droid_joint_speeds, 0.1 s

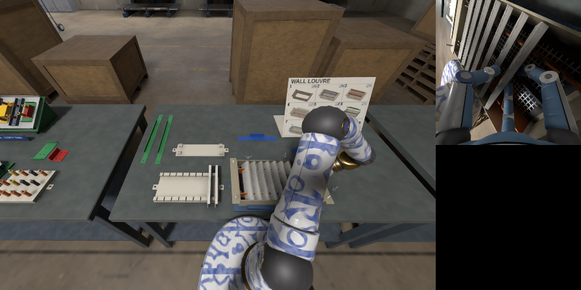R joints 17 51 -44 99 52 94 6, 383 -181 908, 1 72 -69, -1 -69 -72, 32, tips 0 -24 146, 21 12 146, -20 12 146. Torso joints 525. Base. Head 0 49. Camera 18 151 1547, 66 0 -75, 0 -100 0

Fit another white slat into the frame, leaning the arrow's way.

[0.14, 0.02, -0.02, -0.23, -0.08, 0.16, 0.05, 0.77, 0.000, 0.000, 0.000, 0.000, 0.000, 0.000, 0.000, 0.000, 0.000, 0.000, 0.000, 0.000, 0.00, 0.00, 0.00]
